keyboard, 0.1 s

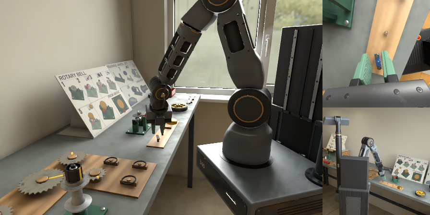R -20 327 811, -7 94 34, 99 2 14, 24. Base. Camera 1206, 0 28 96, 100 2 0

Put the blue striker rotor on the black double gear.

> f1 w1
